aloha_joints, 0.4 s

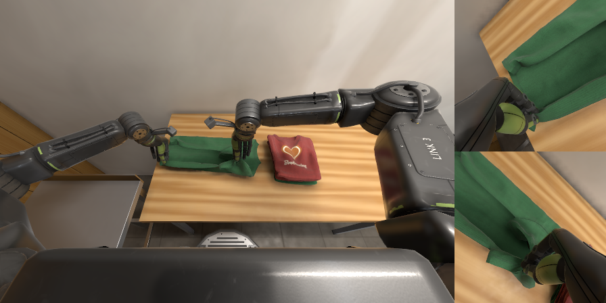R joints 91 25 -103 107 74 -76 86, 409 -36 111, -41 1 -91, 91 1 -41, 0, tips 14 44 124, 22 48 125, 3 53 126, -13 47 122, -27 49 109. L joints 62 58 -77 107 62 -75 50, 433 264 52, -40 1 -92, -92 -1 40, 0, tips 15 -40 125, 21 -53 126, 4 -49 125, -12 -47 122, -28 -49 110. Torso joints 461. Base. Head 0 55. Camera 96 1 598, 57 0 -82, 0 -100 0
[1.074, 1.015, -1.345, 1.860, 1.080, -1.306, 0.872, 0.00, 0.015, -0.040, 0.125, 0.021, -0.053, 0.126, 0.004, -0.049, 0.125, -0.012, -0.047, 0.122, -0.028, -0.049, 0.110, 1.584, 0.432, -1.804, 1.872, 1.289, -1.318, 1.493, 0.00, 0.014, 0.044, 0.124, 0.022, 0.048, 0.125, 0.003, 0.053, 0.126, -0.013, 0.047, 0.122, -0.027, 0.049, 0.109, 0.461, 0.000, 0.000, 0.000, 0.000, 0.960]

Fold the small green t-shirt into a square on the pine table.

[1.113, 0.916, -1.341, 1.676, 1.215, -1.400, 0.756, 0.00, 0.018, -0.072, 0.109, 0.019, -0.032, 0.117, 0.005, -0.043, 0.121, -0.012, -0.048, 0.122, -0.027, -0.050, 0.110, 1.542, 0.362, -1.770, 1.559, 1.455, -1.320, 1.217, 0.00, 0.018, 0.072, 0.109, 0.019, 0.033, 0.117, 0.005, 0.043, 0.121, -0.013, 0.047, 0.122, -0.027, 0.050, 0.109, 0.461, 0.000, 0.000, 0.000, 0.001, 0.960]
